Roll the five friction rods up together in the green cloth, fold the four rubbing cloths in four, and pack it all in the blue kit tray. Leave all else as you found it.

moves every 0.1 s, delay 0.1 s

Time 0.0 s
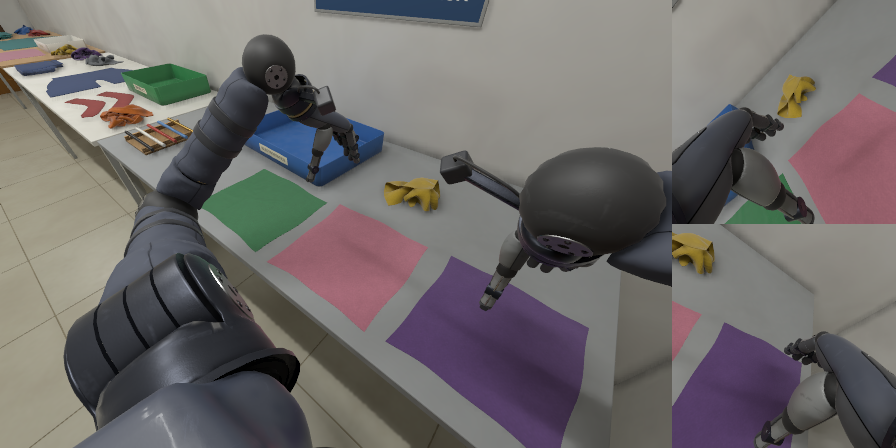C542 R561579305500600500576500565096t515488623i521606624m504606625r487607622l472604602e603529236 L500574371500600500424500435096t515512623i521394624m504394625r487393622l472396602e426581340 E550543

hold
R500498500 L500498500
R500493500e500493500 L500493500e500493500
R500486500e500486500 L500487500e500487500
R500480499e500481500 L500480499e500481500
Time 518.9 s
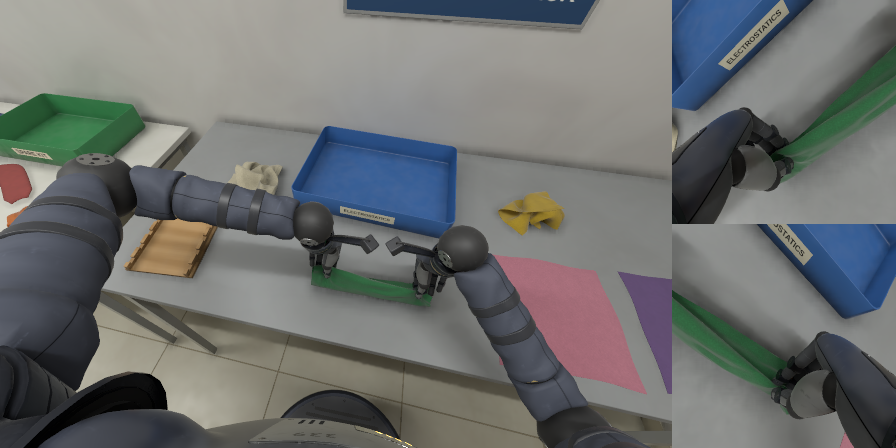C552 R548646314493591459515542590000t515538624i521550626m503546625r488547621l472549609e587625250 L496646325489591460475459412000t515454622i520441626m504445625r488448622l472447609e417570319 E510552

R501500505488500502500e501492522 L501500505488500504500
R501501505488500502500e505489522 L501501505487500504500
R502501505487500502500e506487521 L502501505487500504500
R502501504487500502500e504488520 L501501504488500503500
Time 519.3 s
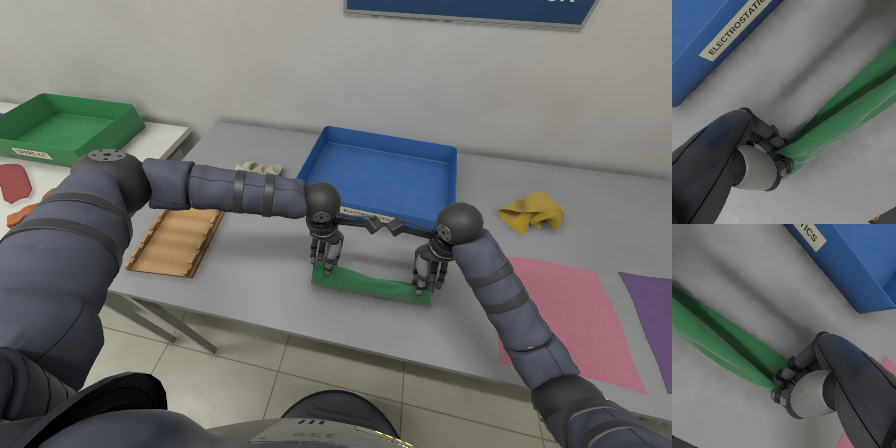C552 R548646316491581442513559580000t515539624i521550626m503546625r488547621l472549609e588620259 L496646327484581444478441422000t515454622i520441626m504445625r488448622l472447609e421570321 E510552

R501501504491500502500e503491515 L501500503491500502500
R500500502494500501500e504493510 L500500502494500502500
hold
hold
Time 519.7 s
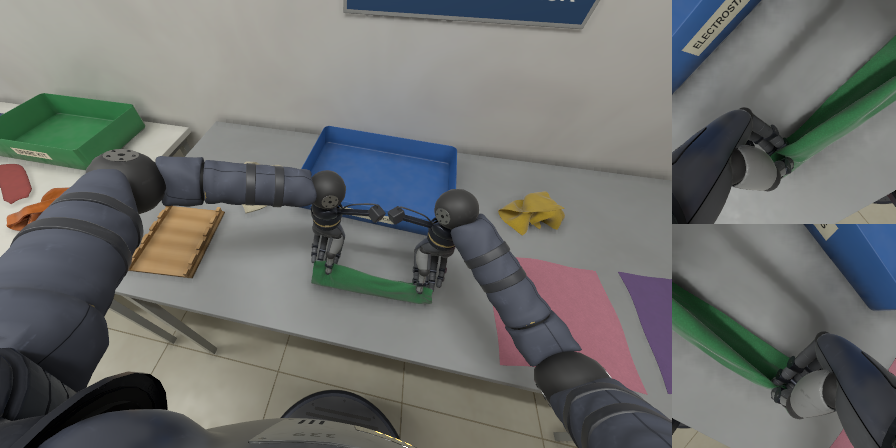C552 R548646317489574434512567574000t515539624i521550626m503546625r488547621l472549609e590617264 L496646327482575436479433428000t515454622i520441626m504445625r488448622l472447609e424570321 E510552

hold
R500500500
hold
hold
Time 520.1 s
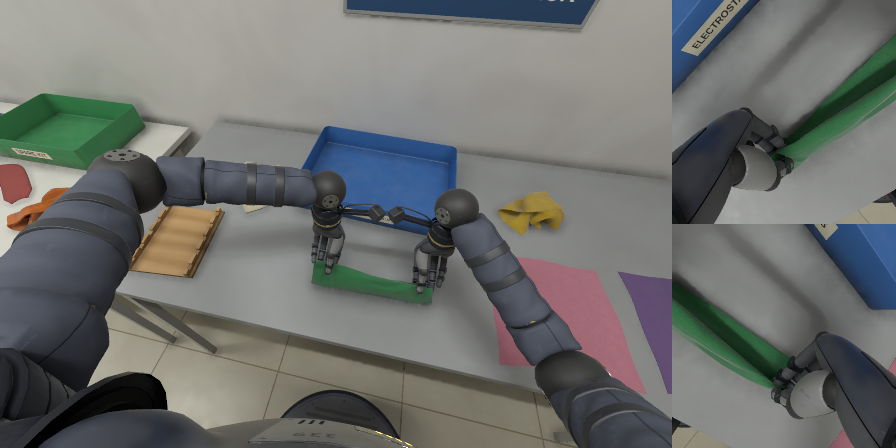C552 R548646317489575434512567574000t515539624i521550626m503546625r488547621l472549609e590617264 L496646327482575436479434428000t515454622i520441626m504445625r488448622l472447609e424570321 E510552

R500500502e502497502 L500500502
R500501504e505495505 L501500504
R501501506e505493506 L501501506499500501500
R502502507499500500500e505493507 L501502508
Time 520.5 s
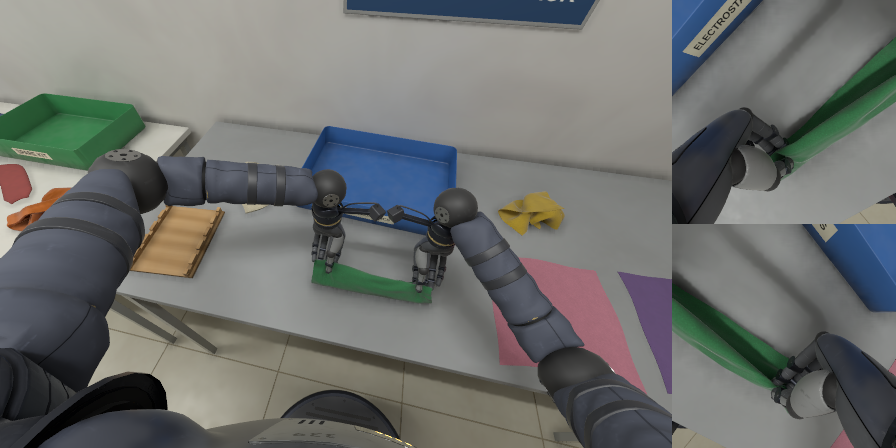C552 R549647318489575434512567574000t515539624i521550626m503546625r488547621l472549609e591615266 L497646329481574436479433429000t515454622i520442626m504445625r488448622l472447609e425571322 E510552

R502503508e505493506 L502503508
R502504507e504494506 L502504506
R502504506e504495504 L501504505
R501505505e504495504 L501505504
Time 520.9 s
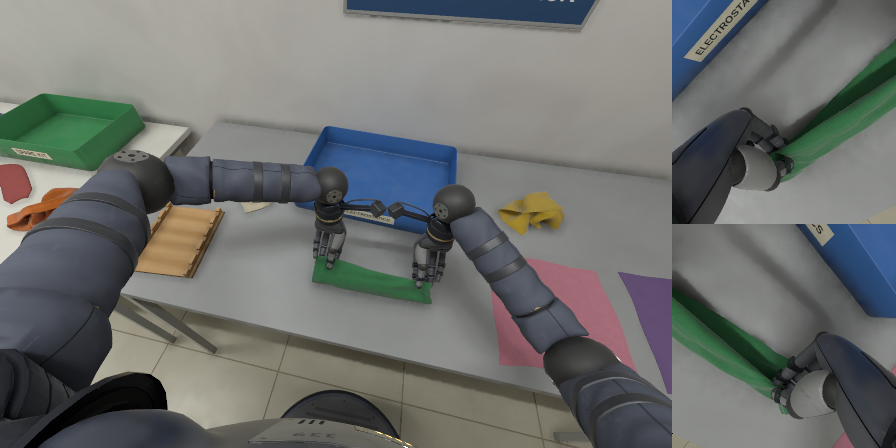C552 R549648321490574434512567573000t515539624i521550626m503546625r488547621l472549609e593613268 L497648332481574435480433429000t515454622i520442626m504445625r488448622l472447609e427571322 E510552

R500504504e505495503 L501505503
R501503503e505495502 L500503502
hold
R500500500 L500500500
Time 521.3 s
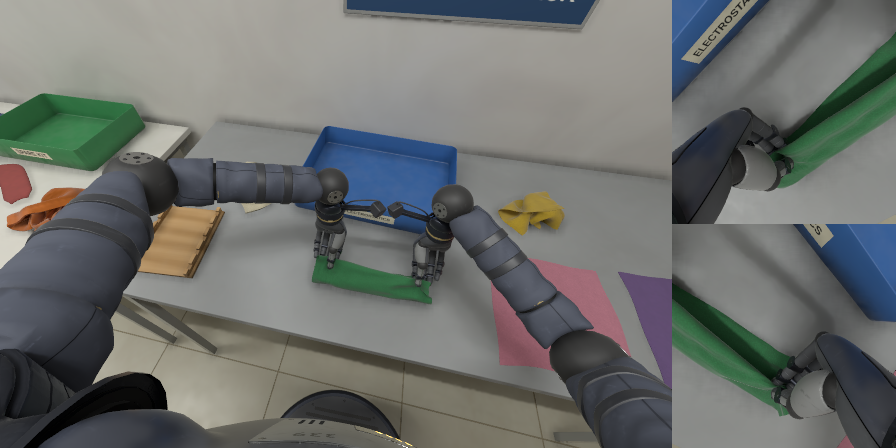C552 R550650323489574434512567573000t515539624i521550626m503546625r488547621l472549609e594611270 L497650333481574436480433429000t515454622i520442626m504445625r488448622l472447609e428572322 E510552

hold
hold
R500500501503500500500 L501500501503500499500t503480490
R501500502506500499500t502521491i499487494m502497497r500502500l500502500 L501500503506500498500t502487494i500512495m500504498r500498500l500498500
R501499501508500499500t501504498i500504500m501508500r499511501l499510501 L500500502507500498500t501506500i500500499m500495500r500491500l499491501
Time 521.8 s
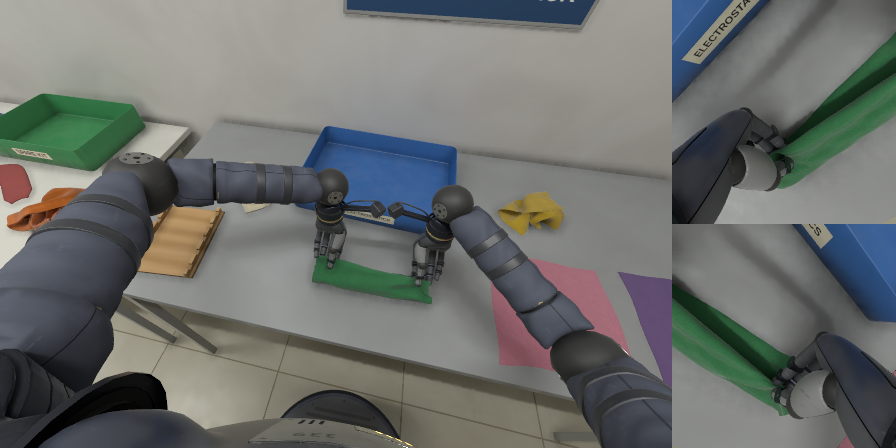C552 R550650323490576436512565575000t515539624i521550626m503547625r488547621l472549609e595611268 L498650333482576438479435427000t515454622i520442626m504445625r488448622l472447609e427572322 E510552

R500499500508500499500t500501500r500508500l501506500 L499499499507500498500t500511502i500499500m500496501r500492500l500493500
R500500499507500499500t499489501i499512499m500514500r500512500l501513500 L500499498507500497500t500522503i500490500m500487501r500490500l500487500
R500500499507500498500t499492501i499507499m500507501r500504500l501505500 L500499499507500497500t500512502i501495500m500496500r500496500l501495500
R500499499507500498500t500488501i499512500m500511501r500510500l501508500 L499500499507500498500t500513501i500490500m500491500r500490500l500490500
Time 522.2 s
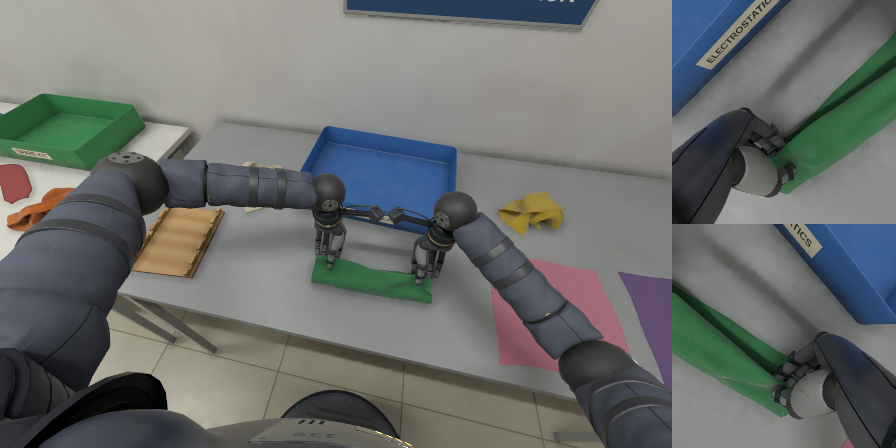C552 R550650323491583445513556582009t515535624i521559625m504559624r487559621l473561609e597612265 L498650334485583446477444420018t515469624i521436625m504436625r488438621l472435609e423571321 E510552

R500499499508500499500t500497500i500504500m500504500r500504500l500504500 L499499499507500498500t500503500i500498500m500498500r500495500l500497500
R500500498508500499500t500490500i500510500m500510500r500510500l500512500 L500499499507500498500t500509500i500491500m500490500r500489500l500490500
R499499498507500499500t500497500i500502500m500503500r500503500l499505500 L500499499507500498500t500502500i500498500m500498500r500497500l500497500
R500499498507500499500t500490500i500509500m500510500r500510500l500510500 L500500498507500498500t500508500i500492500m500492500r500492500l500491500
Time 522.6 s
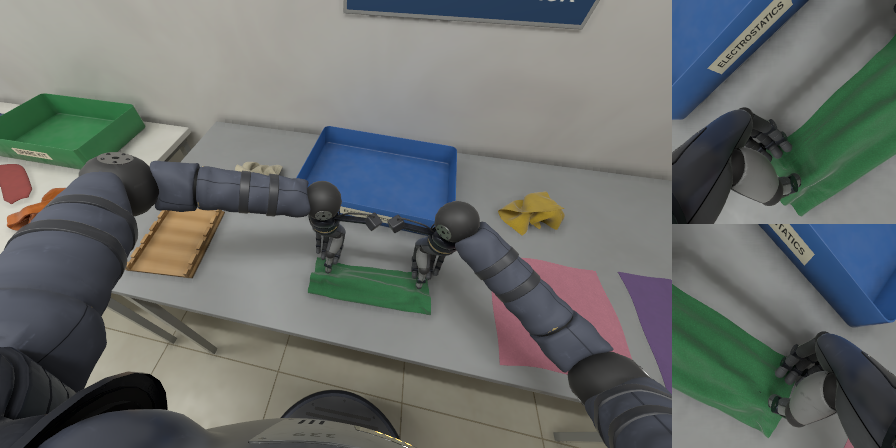C552 R550650323493589455514545588028t515526624i521569625m504568625r487568622l473570610e600613261 L498650334487589456475454415034t515478625i521429625m504428625r488428622l472426610e421571320 E510552

R500499498507500499500t500497500i500502500m500503500r500503500l500503500 L499500497507500498500t500503500i500497500m500498500r500498500l500498500e495497499
R499499497507500499500t500490500i500510500m500510500r500510500l500510500 L499499497507500498500t500508500i500492500m500492500r500492500l500493500
R499499497507500499500t500497500i500503500m500502500r500503500l500503500 L499498497508500498500t500503500i500498500m500498500r500498500l500498500
R500499496507500499500t500491500i500509500m500509500r500509500l501507500 L499499496507500498500t500507500i500493500m500493500r500493500l501494500
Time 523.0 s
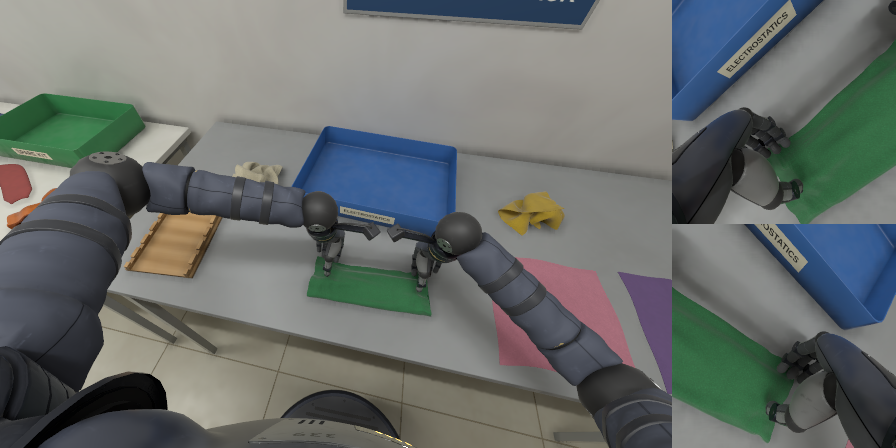C552 R550650323494593465515536592044t515518625i521576625m504577625r487577622l472579610e602614257 L497649333490593466474464410047t515484625i521422625m504422625r488421622l472420610e418570319 E510552

R499499496508500499500t500497500i500502500m500502500r500502500l500502499 L499499496507500498500t500503500i500498500m500497500r500498500l500497500
R499499496508500499500t500492500i500508500m500508500r500508500l500508499 L499499496507500498500t500507500i500493500m500493500r500493500l500493500
R499499496507500498500t500497500i500503500m500503500r500503500l500503500 L499499496507500498500t500503500i500497500m500497500r500497500l500497499
R499499496507500498500t500493500i500507500m500507500r500507500l500507500 L499499497507499498500t500506500i500494500m500494500r500494500l501497500
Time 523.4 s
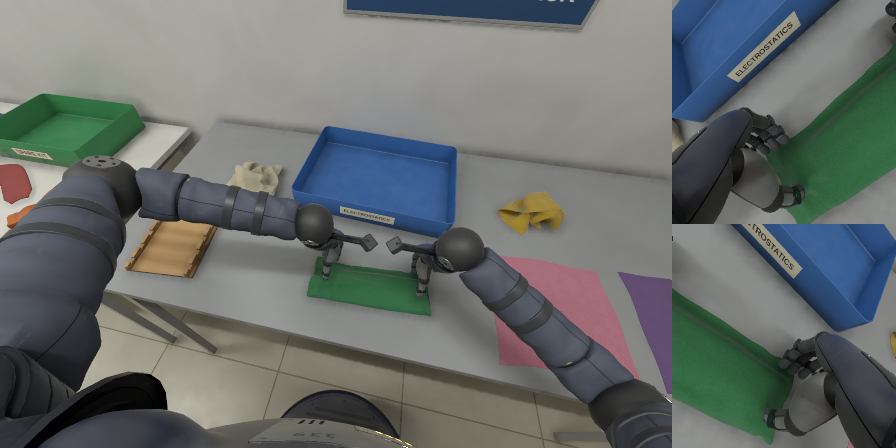C552 R550649322496597476515524596057t515511625i521583625m504583625r487584622l472586609e604614253 L497649332493597476473475407059t515490625i521416626m504416625r487416622l472413610e416572318 E510552

R499498496507500499500t501497500i500503500m500503500r500503500l500503500 L499499497507500498500l500497499
R499498496507500499500t501493500i500506500m500507500r500507500l500506498 L499499497507500498500t500506500i500494500m500494500r500494500l500495499
R500499496507500499500t500496500m500504500r500504500l500503499 L500498497507500498500
R499499496508500499500t500493500i500506500m500506500r500506500l500505498 L499498497507500498500t500506500i500495500m500495500r500495500l500495498
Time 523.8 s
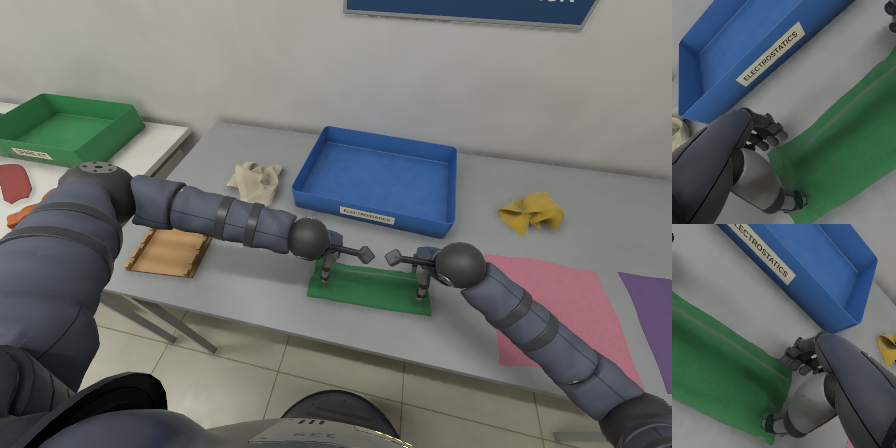C552 R549649320498599486516514598070t515505625i521589625m504590625r487590622l472592608e605615249 L497649331496599487473486405071t515496625i521410626m503410625r487410622l472408608e414574317 E510552

R499499496508500499500 L499499497507500498500t500505500i500496500m501495500r500495500l500496498
R499499496507500499500t500494500i500505500m500505500r500505500l500504498 L499499496507500498500t500505500i500495500m501495500r500495500l500495498e498503498
R499499495506500499500 L500499497507500498500m500497500e498502499
R499499497504500499500 L500499499
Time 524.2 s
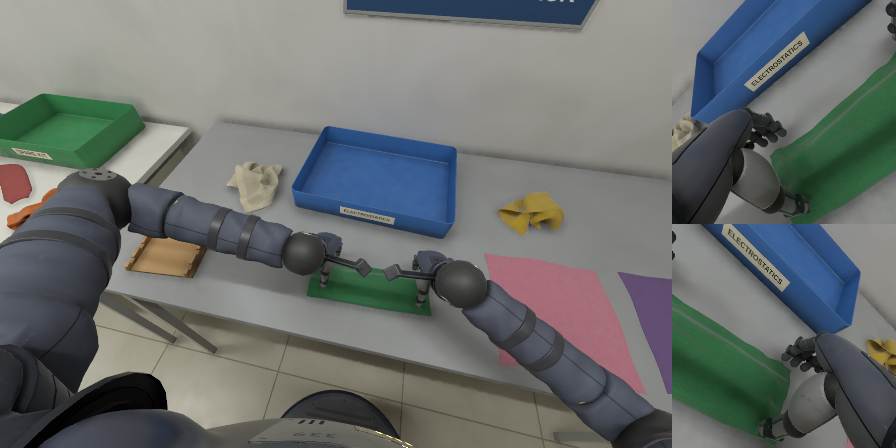C552 R549648319499600498516502599083t515497625i521595625m503595625r487596622l472597606e607615244 L497648330499600497472497404083t515502625i521404626m504404625r487404622l473405607e413575316 E510552

Rl500500501 L500500499501500499500
Rl500501500
hold
hold
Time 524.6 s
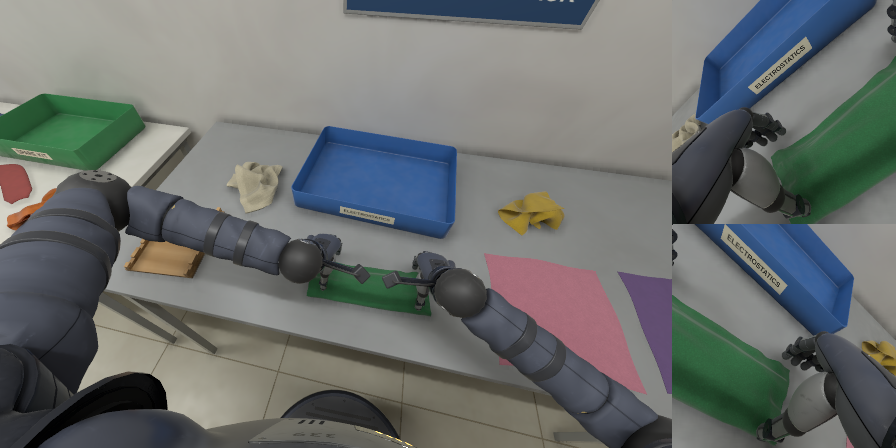C552 R549648319500600500516500599085t515496625i521596625m503596625r487597622l472598606e607616243 L497648330500600500472500404085t514503625i521403626m504404625r487403622l472402606e413575316 E510552

R499500498501500501500l500499500 L500500496500499500500
R497500495t500504501i500497501m501499500r501499500 L500500493501498499500t501501500l500501500
R496501493502500502500t500502500i500499500 L500501490502498497500t501496501i500502501m500501500
R495501493503499503500t500505501i500497500m500498500r500498500l500499501e504499493 L500502488502497497500t500499500i500501500r500501500
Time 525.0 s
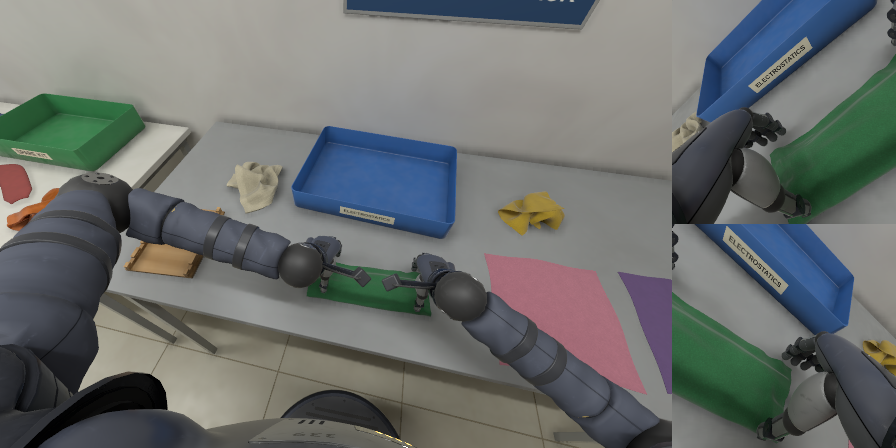C552 R548648317498600502516498599081t515499625i521595626m504596625r488596622l472597606e607616241 L497648327502600501474502403084t515503625i521403626m504404625r487403622l472403606e412577315 E510552

R495503492503499503500t500499499i500500499e506498491 L500503487501496496500t500495501i500503500m500502500
R496505492503499503500t500502500i500499500m500498500r500498500l500498501 L500505488501495496500t500486501i500507501m500504500
R497508493502499502500t500512501i500494501m500496500 L499508491t501477500i499512501m500507500
R498510495t500501500i500498500m500499500 L499510494501499499500t500504499i500499500m500499500
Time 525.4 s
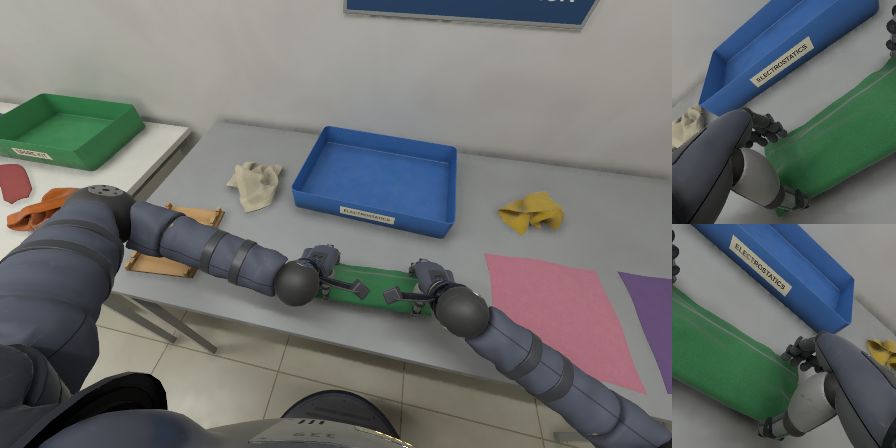C552 R546650314494600506514495599074t515503625i521592626m504593625r488594622l472595607e609615237 L497650322507600503480505402063t515488626i521412627m504408625r487404622l472403606e412582313 E510552

R500512498t500508500i500494500m500497500 L499511498t500514498i500493499m500496500l500502501
R500512499t500494498i500503499m500501500 L499512499
R500510500t500495499 L500510499i500496499e502502500
R500506500m500502500 L500507500
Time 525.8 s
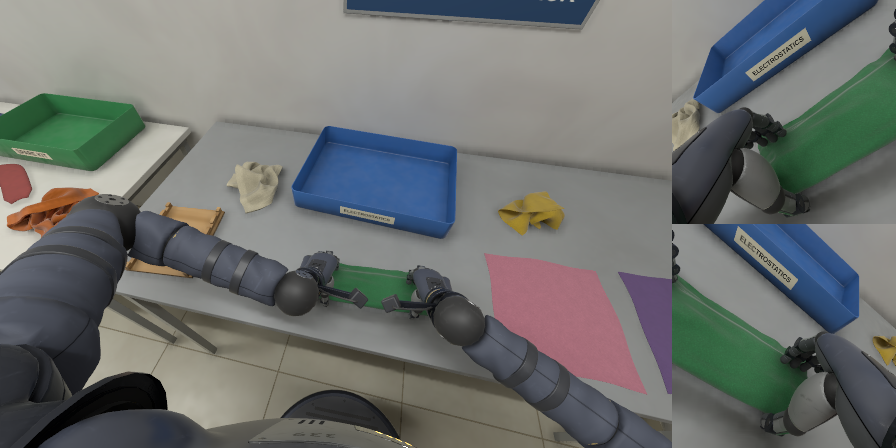C552 R546655313494600506514495599074t515503625i521592625m504593625r488594622l472595607e608616235 L497655322508600504480505402082t515501624i521405626m504405625r487404622l472405607e413584312 E510552

Ri500502500 Lt500501500
Rt500499500
hold
hold
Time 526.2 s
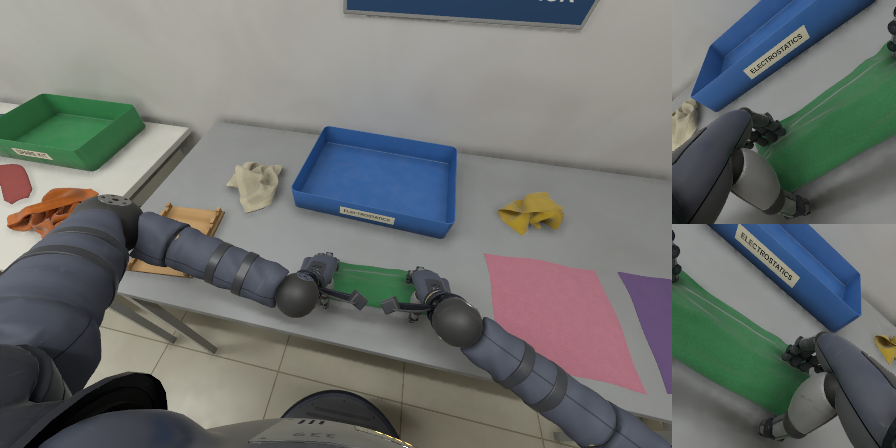C552 R546656313494600506514495599078t515500624i521594625m504594625r488594622l472595607e608616235 L497656322507600504480505402083t515502624i521404625m504404625r487404622l472405607e413584312 E510552

hold
hold
hold
hold
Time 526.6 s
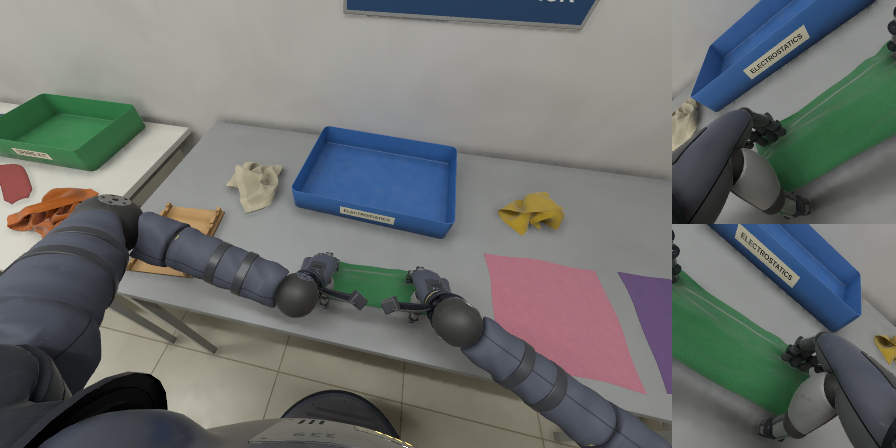C552 R546656313494600506514495599078t515500624i521594625m504594625r488594622l472595607e608616235 L497656322507600504480505402083t515502624i521404625m504404625r487404622l472405607e413584312 E510552

R500501500 L500501500
R500503500 L500503500
R499504500 L501504499
R499503500 L501504499
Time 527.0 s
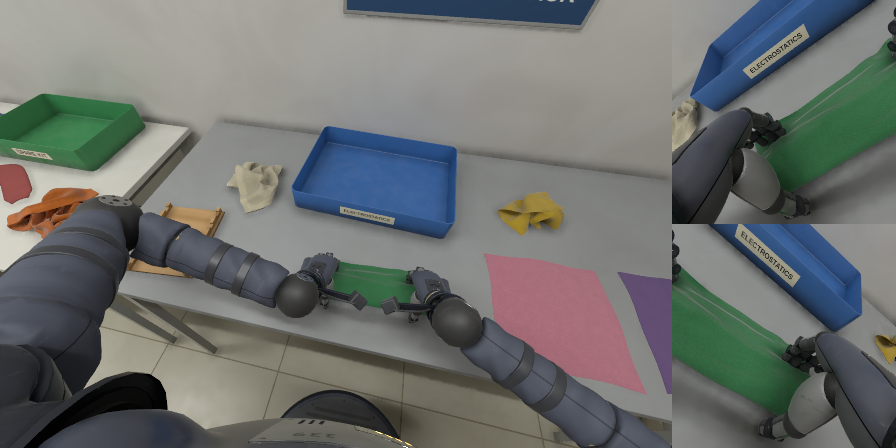C552 R546657313494600506514495599078t515500624i521594625m504594625r488594622l472595607e608616235 L497657322507600504480505402083t515502624i521404625m504404625r487404622l472405607e413585312 E510552

L500504500
R500502500 L500504500
L499504500
Rt501501500i500498500m500498500r500499500l500499501 Lt500498500i500502500m500501500r500501500l500499500
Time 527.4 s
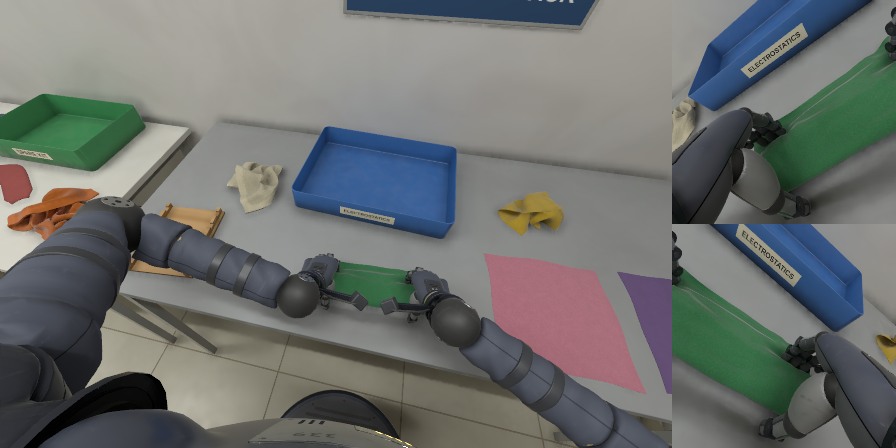C552 R545657314494600506514495599078t515500624i521594625m504594625r488594622l472595607e608617235 L497657322507600504480505402084t515503624i521404625m504404625r487404622l472405607e413585312 E510552

R500503500t501504500i500497500m500499500r500494500l500495502 Lt500495501r500506500l500503502
Rt501510501i500494501m500497500r500494500 Lt500489501i500505501m500503500
R500502500t501517501i500491501m500495500r500495500l500496501 L499504501t501482501i500508501m500505500
R500502502t501519500i500491500m500495500r500497500 Lt501477500i500510501m500506500r500502500
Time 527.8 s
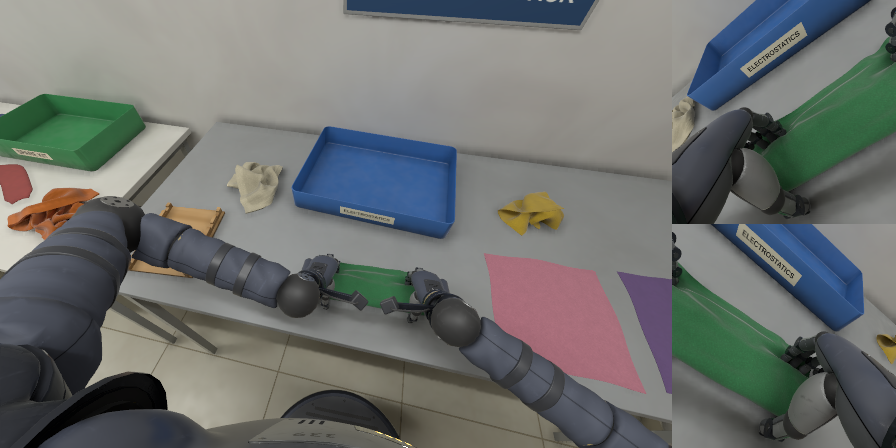C551 R545657314494600505514496599069t515505625i521588626m504590625r488588622l472588610e608617236 L497657322507600503480504402077t514500624i521408626m504407625r487409622l472408608e413585313 E510552

R501503503t501517499i500493500m500496500r500497500l500499500 L500504504t501480500r500502500l500502501
Rt500495499i500503499m499500500r500502500l500505499 Lt501483499i500507500m500505500r500504500l500504501
R501503503501500500500t500496500i500502500m500501500 L500504505t500505500i500497499m500499500r500499500l500499500
R501503503t500497500i500500499m500499500r500501500l499504499 Li500498499m500499500r500499500l500499500
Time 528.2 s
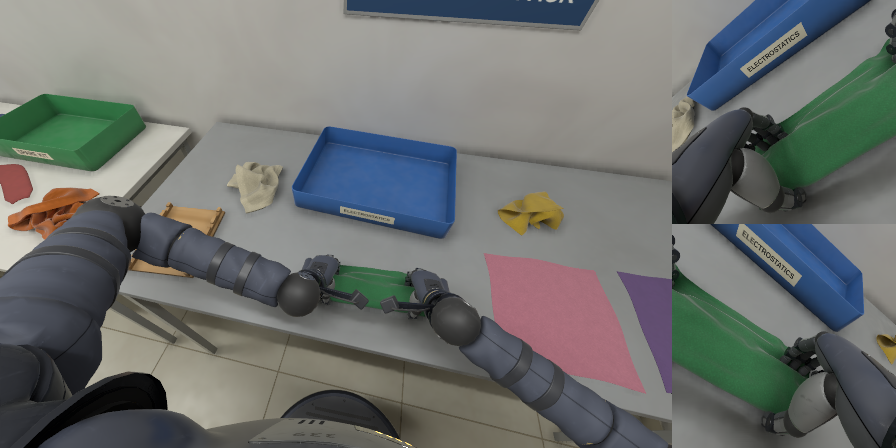C551 R545657314494600506514495599066t515507624i521588625m504588625r488588622l473588610e608617236 L497657322507600503480504402065t515492625i521412626m504412625r487412622l472410609e413585313 E510552

R501504502t501498500i500499500 L499503504t501505499i500498499m500499500
R501504502t501502500m500499500r500496500l500497500 Li500501500m500502500r500501500l500502501
Rt501511500i500496501m500498500r500495500l500496500 L499503501t500496500i500503500r500506500l500506501
R501503501t501520499i500491500m500496499 L500503502t500485500i500508500m500505499r500507500
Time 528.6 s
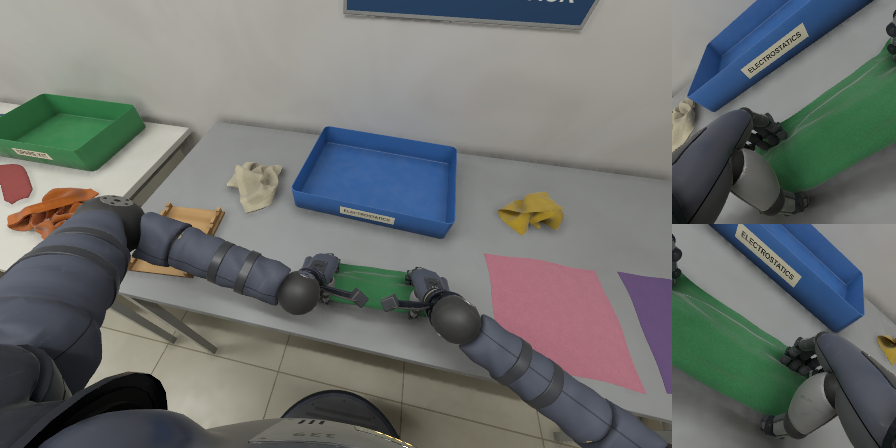C552 R546657315494600505514496599066t515505624i521587626m504587625r488585622l473585610e608617236 L497657323507600503480505402069t515496624i521412625m504412625r487413622l472412610e413585313 E510552

R501503502t502525498i499489500m500494500r500497500 Lt501476499i500512500m500507499l500504500
R501503503t502524497i499489499m500494499r500497500l500499500 L500504504t501475498i500511499m500507499r500503500l500502499
R501503504l500498500 Lt501478498i500511499m500506500r500503500l500503500
Rt501524497i500488499m501493499r500497500 L500504504r500503500l500502500
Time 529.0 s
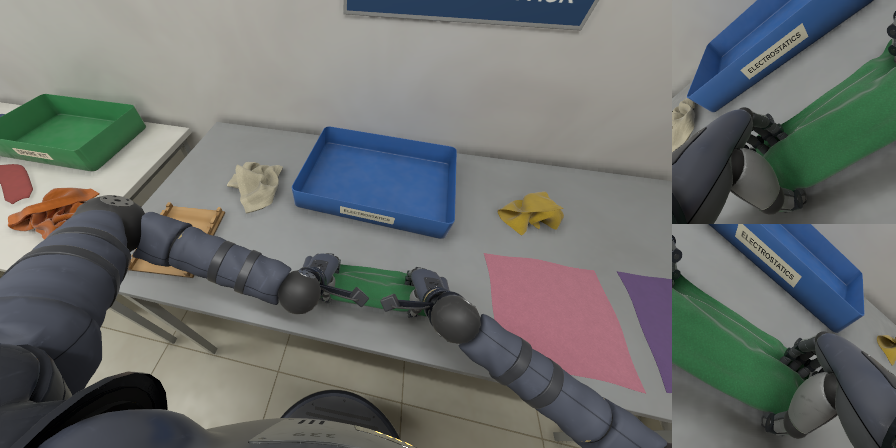C551 R546657315494600506514495599062t515508624i521586625m504586625r488583622l473584609e608617236 L498657324507600503480505402062t515492624i521415625m504415625r487418622l472417609e413585313 E510552

R501503504l500498500 Lt502476498i500512500m500507500l500502500
L500503504t502476497
R501504503r500497500 Lr500502500
R501503503 L500504504
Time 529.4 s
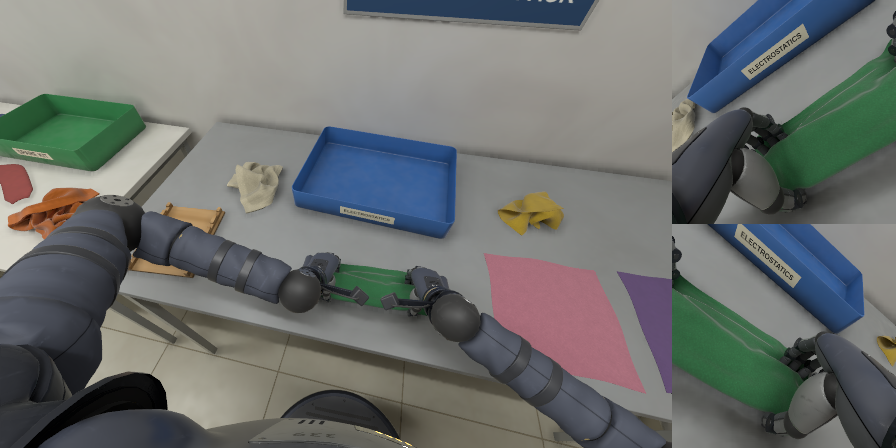C551 R546657316494600506514495599062t515508624i521585625m504585625r488582622l473582609e608617237 L498657324507600504480505402062t515492624i521415626m504415625r487419622l472419609e414585313 E510552

R501503503 Lt501476497i499513499
L500504503m500507499r500502500
R501503503 L500504504
R501503504 Lt502475497
L500504504
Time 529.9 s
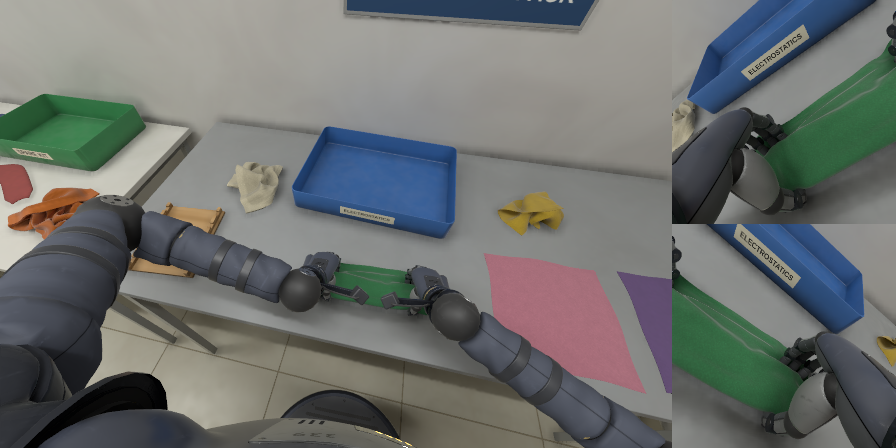C551 R546657316494600506514495599062t515508624i521585625m504585625r488582622l473582609e608617237 L498657325508600504480505402062t515493624i521416625m504416625r487420622l472419609e414585313 E510552

R500503503 L500504504
R500503503 L500504504
R501503503
R501503503 L500504504
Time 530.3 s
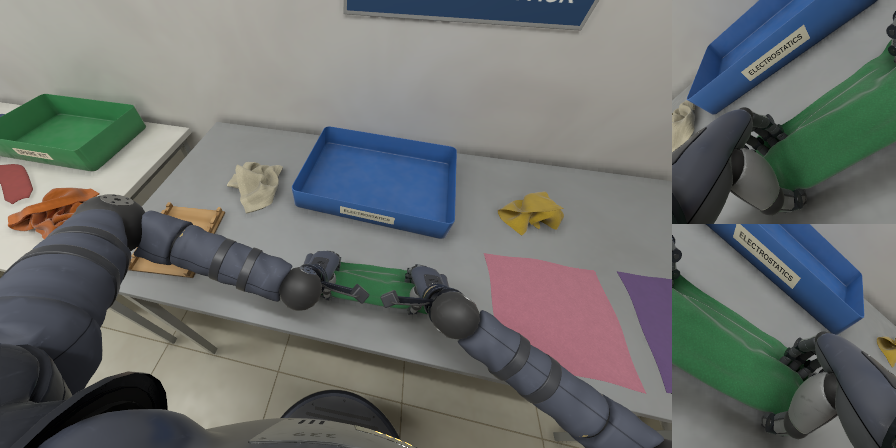C551 R546657317494600506514495599062t515508624i521585625m504585625r488582622l473582609e607617237 L498657326507600504480505402062t515493624i521416625m504416625r487420622l472419609e414585313 E510552

R501503503
R500503503
hold
hold
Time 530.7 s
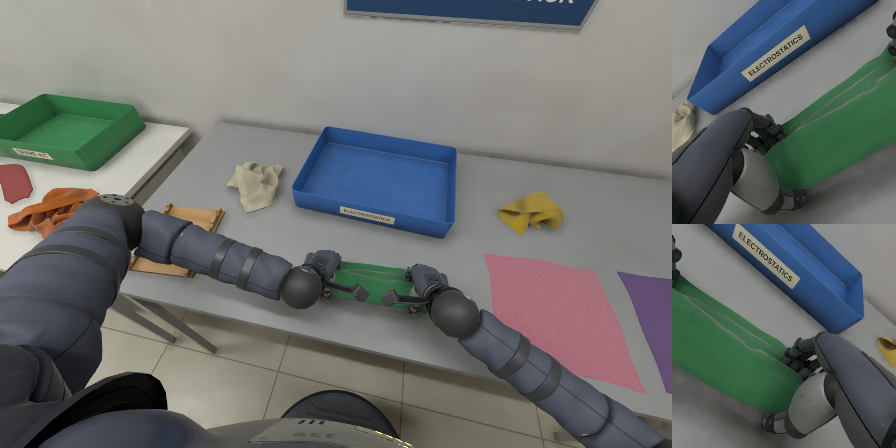C551 R546657317494600506514495599062t515508624i521585625m504585625r488582622l473582609e607617238 L498657326507600504480505402062t515493624i521416625m504416625r487420622l472419609e414584313 E510552

R500503502499500501500 L499503503499499500500
R500502502498500501500t502530495i499485499m500491499 L500503503498499500500t502469496i500516499m500509499
R500502502497500500500t502532495i499484499 L500502503497500501500t502468495i500516498
R500501502497500500500 L500502502496500501500
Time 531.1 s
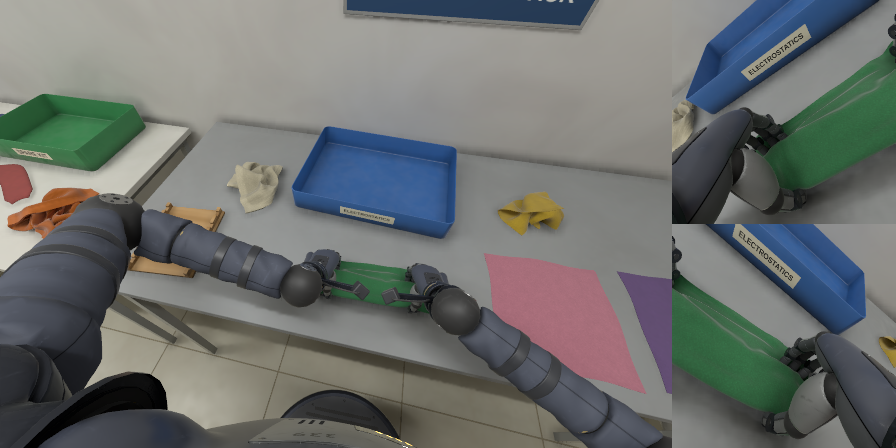C551 R546657317493600503514498599062t515509624i521586625m504585625r488582622l473582609e607617238 L498657326507600502480503402061t514492624i521416625m504416625r487420622l472419609e414584313 E510552

R501501502497500501500 L500502502l500501500
R501501502497500501500m500490499 L500502502497499500500t503467495i500517499
R501501502497500500500t502532494 L500501502496499501500r501503500
R500501502496500500500 L500501503496500501500i500517498
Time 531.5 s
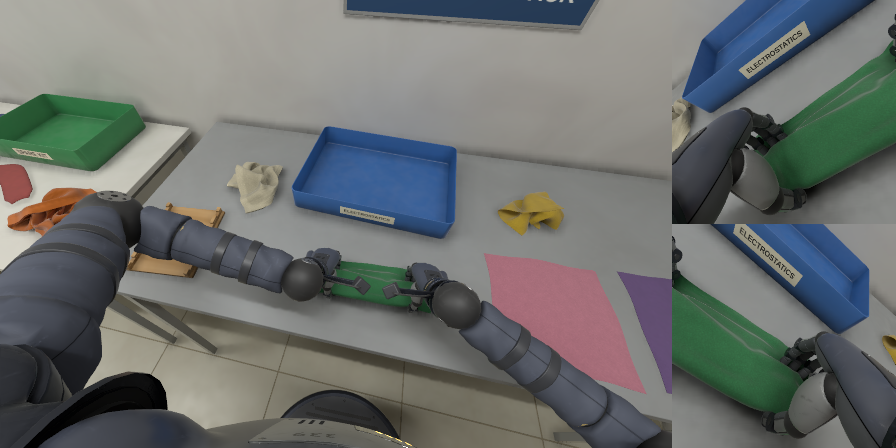C551 R546657318493600500514501599061t515509624i521586625m504586625r488582622l473582609e607616240 L498656326506600497481499402061t514492624i521416626m504416625r487420622l472420609e414583314 E510552

R501501502496500501500i500483498r500497500l500499500 L500502503496500501500m500510498
R501501502497500501500t502532494 L500502502496500500500
R501502502497500500500 L500503502496499501500t503467494l500501500
R500502502497500500500t502532494i500482499m501489499r500496499l500499500 L500503502496499501500
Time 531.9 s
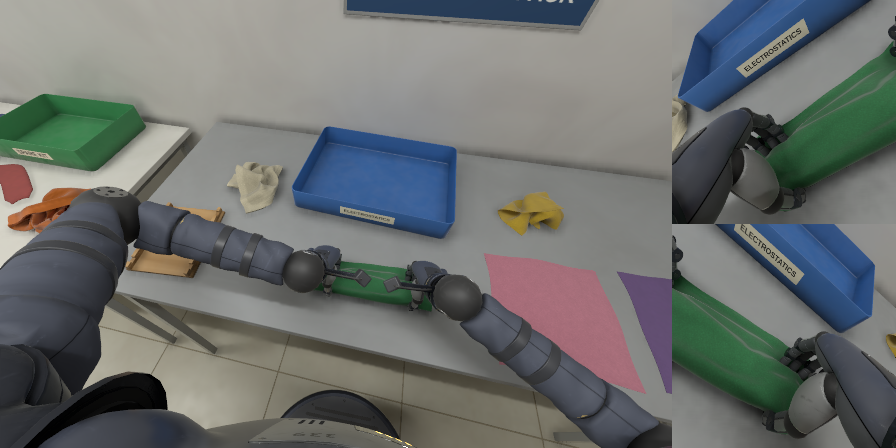C551 R546655318492600496514506599058t515511624i521584625m504585625r487581622l472581609e607616243 L498656327506600493481494402058t514490624i521418625m504417625r488422622l472420609e414581315 E510552

R501504502496500500500t502532494i500483499m501489499r500496499l500498500 L500504502496500501500t503468494i499516498m500510499r500502500l500502500
R501505503496500501500t502524494i500485498m500488499r500493500l500494500 L500505503497500501500t502475494i499516498m501511499r500505500l500505500
Rt501510498i500489498r500491500l500491500 Lt501487497i500512499r500508500l500508500
R500502500t500498502i500495500m500494500r500491500l500491500 Lt500497500m500506500r500509500l500508500
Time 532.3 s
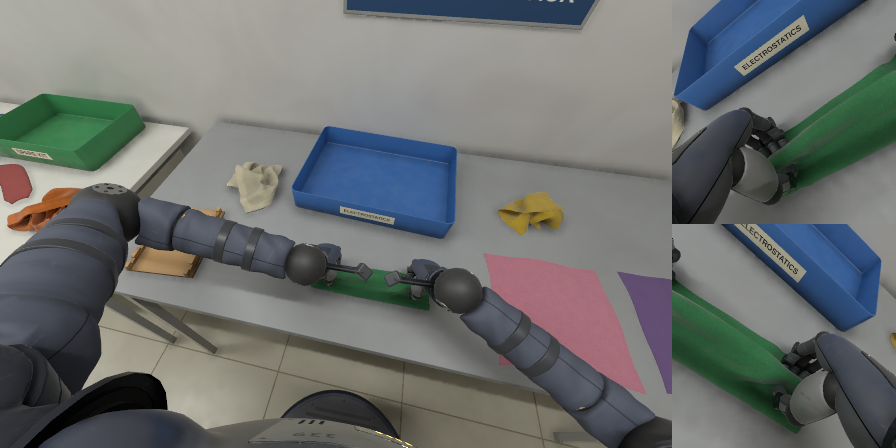C552 R546656318491599491514510599014t517540619i521568624m504570624r487573622l472575609e607616243 L498655327505599489481491402017t516462620i521432624m504429623r488427622l472426609e414580314 E510552

Rt499493503i500498500r500493500l500493500 L499504498499500500500t500504502i500504500m500503501r500508500l500507500
Rt499493503i500499501m500499501r500495500l500495500 L499504498t499506502i500502500l500505500
Rr500496500l500496500 Lt499505502r500504499l500504500
Rt499494502m500499500 Lt499506502
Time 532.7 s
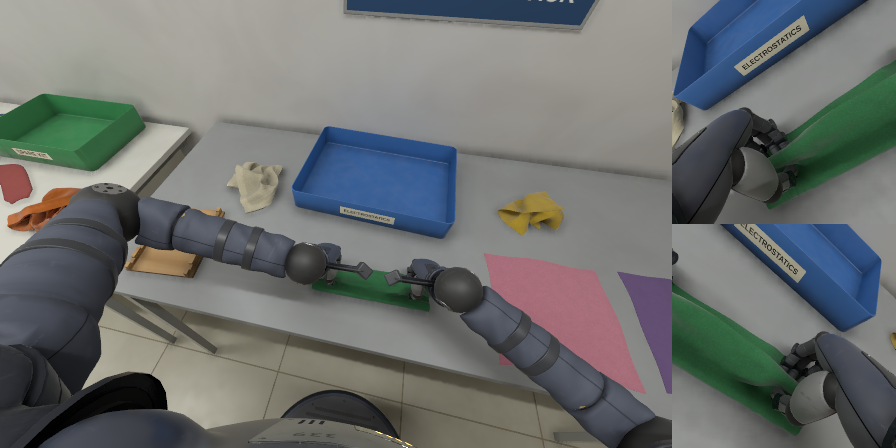C552 R546656318491599492514510599016t516536622i521567625m504568625r487565622l472567609e607616243 L498655327506599489481490402018t516466622i521433624m504432624r488435622l472434609e414580315 E510552

Rm500499500r500498500l500498500 Lt499506502i500500501
Rt499494502r500498500 Lt499507502m500500501
Rt499494502
Rt499494502l500499500 Lm500501500r500501500l500501500
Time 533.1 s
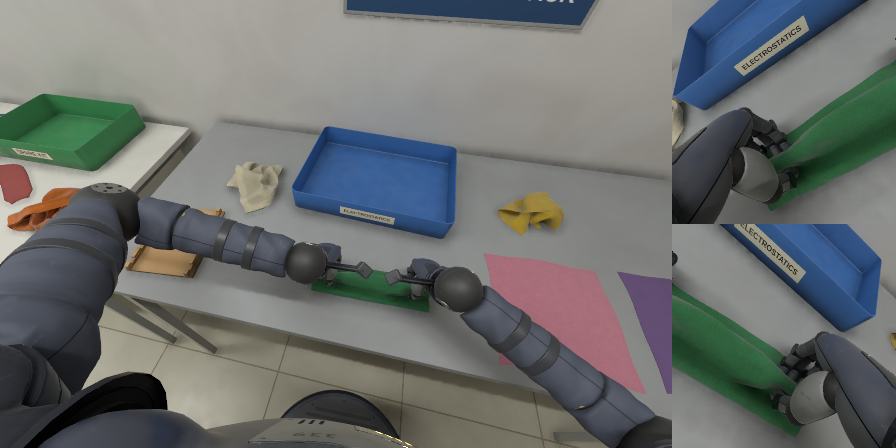C552 R546655318491599492514510599017t516535622i521566625m504567625r487562622l472565609e607616244 L498655327506599489481490402021t516469623i521433625m504432625r488436621l472435609e414580315 E510552

Rt499494502 Lr500502500
hold
hold
hold
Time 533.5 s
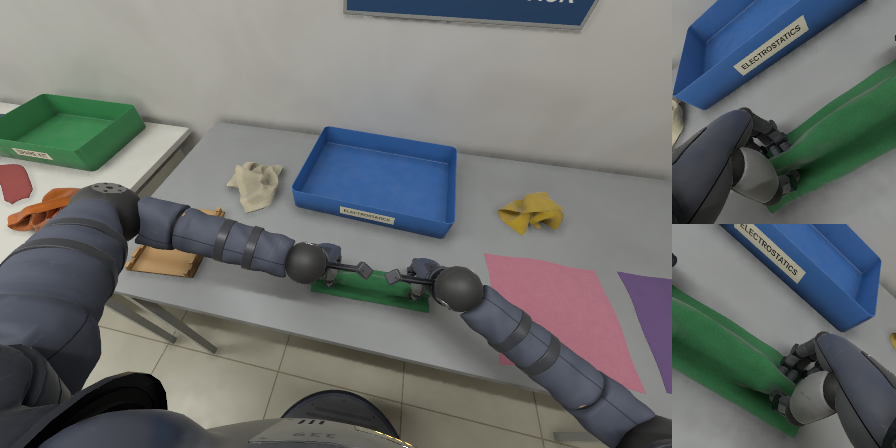C551 R546655318491599491514510599018t516533623i521566625m504567625r487562622l472564609e607616244 L498655327505599488481490402024t515472623i521433625m504433625r488438621l472436609e414580315 E510552

Lt500502501
hold
Ri500501500
R500503500500500499500t499495501r500502500l500502500 Li500499500m500499500r500498500l500498500
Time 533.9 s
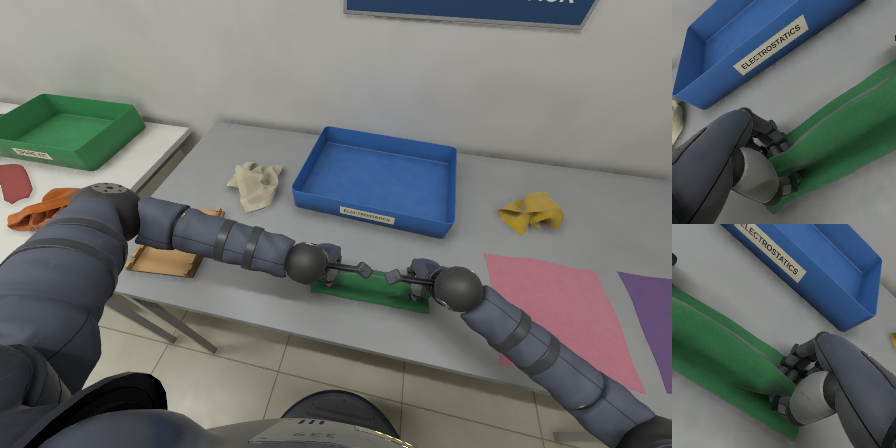C552 R546655318491599491514510599019t516532623i521567625m504567625r487562622l472564609e607616244 L498655327505599488481490402025t515473624i521433625m504433625r488438621l472436609e414580315 E510552

R500503500501500499500t499493501i500502500m500502500r500506500l500506500 L498504500501500500500t500502500i500498500r500494500l500495500
R500502501t499492501i500502500r500507500l500507500 L498504500502500500500m500498500r500493500l501493500
R500502500501500499500 L499504500t499502501
Rt499494501 L499503500501500500500t499502501l500498500
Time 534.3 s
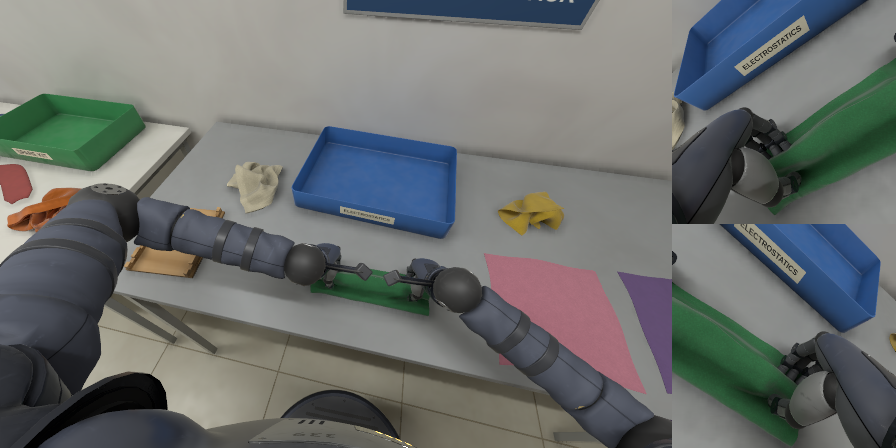C552 R546656319492599493514509599026t516528624i521569625m504569625r487569622l472571609e606616243 L498655327505599490481491402028t516474624i521431625m504431625r488431621l473429609e414581314 E510552

R500501500501500500500t499495501 L499503500502500500500
R500500501501500500500t499495501 Lt499502501
R501500500502500499500 L499503500t499501500m500501500
R501499500 L499502500501500500500
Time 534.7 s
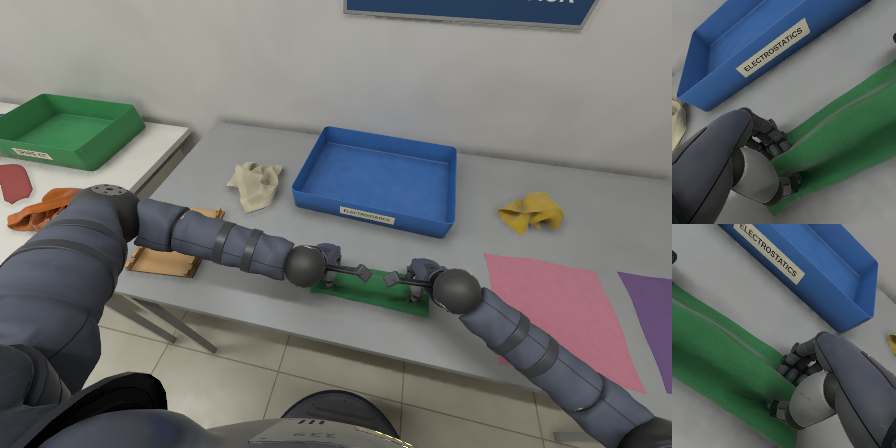C552 R546655319493600494514507599029t515524624i521569625m504569625r487569622l472571609e606616243 L498655327506599491481493402029t515475624i521431625m504431625r488431621l472429609e414581314 E510552

R500499501 L499502500502500500500t499501500
R500499501501500500500 L499501500502500500500
R500498500502500500500t499505500i500496500m500496500r500495500l500494500 L499501500502500500500t499496500i500505500m500504500r500504500l500505500
R500498500t500506499 L499500500
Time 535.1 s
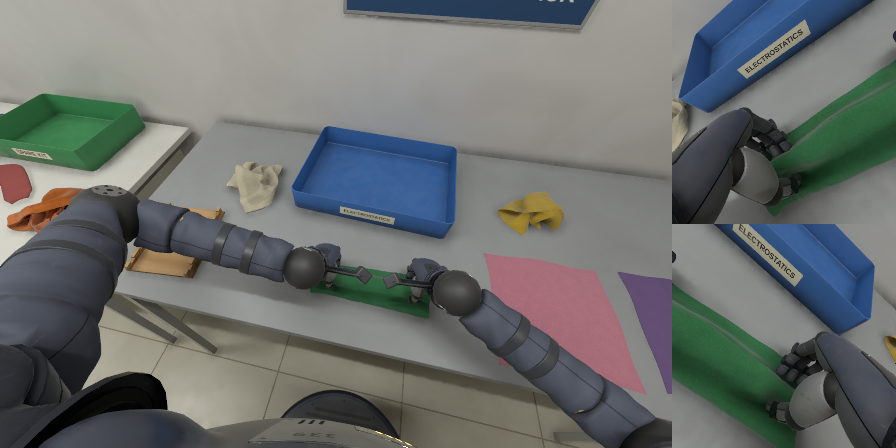C552 R546655319493600496514505599029t515524625i521568625m504568625r487568622l472570610e607616242 L498655327506600494481495402027t515475624i521432625m504433625r488432621l472430609e413581314 E510552

R500498500501500500500t500507499i500496500m500496500r500495500l501494500 L499500500501500500500t500496500i500505500m500504500r500504500l500505500
Rt500505500i500496500m500496500r500495500l501494500 Lt500496500i500505500m500504500r500504500l500506500
Ri500496500m500496500r500495500l500494500 Lt500496500i500505500m500504500r500504500l500506500
Rt500503500i500496500m500496500r500495500l500494500 L500501500t500495500i500506500m500505500r500504500l501506500
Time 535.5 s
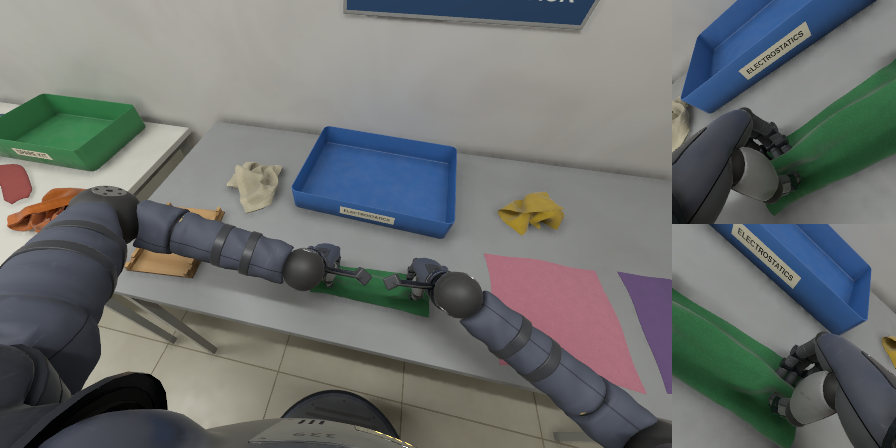C552 R546654319493600497514504599016t515531624i521563625m504562625r487561622l472561610e607616242 L498654327506600494481496402019t515472625i521438626m504436625r488437621l472438609e413581314 E510552

Rt500505500i500496500m500496500r500495500l500494500 Lt500494500i500506500m500505500r500504500l501506500
Rt500505500i500496500m500496500r500495500l500494500 Lt500499500i500507500m500506500r500504500l500506500
Rt500505500i500495500m500495500r500495500l500494500 Li500508499m500506499r500504500l500505500
Rt500507500i500494500m500494500r500495500l500494500 Li500509498m500506499r500504500l500506500
